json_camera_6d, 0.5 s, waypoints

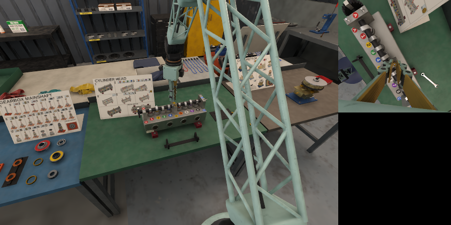R 24 -101 997, 0 73 68, 36 -64 68, 12. Base. Head -16 43. Camera 1621, 0 -73 -68
{"arm": {"position": [0.024, -0.101, 0.997], "rotation": [-0.932, -0.248, 0.266, 0.364, -0.637, 0.680], "gripper": 0.012}, "base": [0.000, 0.000, 0.000], "head": [-0.279, 0.753]}

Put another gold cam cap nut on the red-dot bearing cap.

{"arm": {"position": [0.024, -0.101, 0.997], "rotation": [-0.927, -0.255, 0.275, 0.375, -0.634, 0.676], "gripper": 0.024}, "base": [0.000, 0.000, 0.000], "head": [-0.279, 0.753]}
